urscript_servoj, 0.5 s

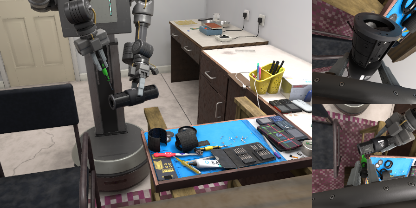R joints 112 -7 -128 57 -49 51 -35, 622 17 275, -11 26 -96, -36 89 28, 16. L joints 16 -9 -16 114 49 -90 -109, 574 141 119, 63 -24 -74, 77 32 55, 69. Torso joints 694. Camera 1620 47 611, -88 15 -46, 18 98 -3
servoj([1.9584, -0.1161, -2.2418, 0.9899, -0.8598, 0.8954, -0.6105]) # right
rq_move(219) # right
servoj([0.2827, -0.1526, -0.2724, 1.9951, 0.8565, -1.5656, -1.9014]) # left
rq_move(95) # left
set_torso([0.694])

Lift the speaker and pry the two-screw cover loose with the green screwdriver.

servoj([1.9178, -0.1147, -2.2556, 0.9424, -0.8345, 0.9215, -0.6281]) # right
rq_move(255) # right
servoj([0.2830, -0.1553, -0.2699, 1.9958, 0.8561, -1.5649, -1.9037]) # left
rq_move(140) # left
